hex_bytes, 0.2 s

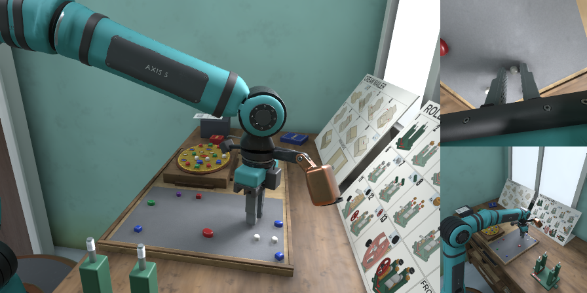R 77 356 548, 0 100 0, 52 0 86, 21. Camera 389, 1 35 94, 100 -1 0

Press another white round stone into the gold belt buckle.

803808800800800800FFB
